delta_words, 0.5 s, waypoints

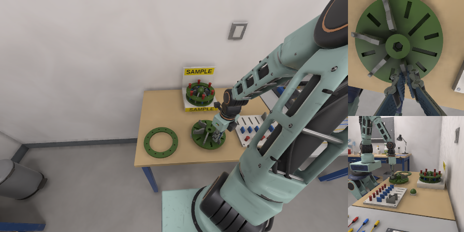R 224 605 366, 0 100 0, 84 -1 54, 7. Base. Camera 1463, 0 76 65, 100 0 0

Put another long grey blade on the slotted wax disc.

R down 2 tipaway 0 open 13 B500500500
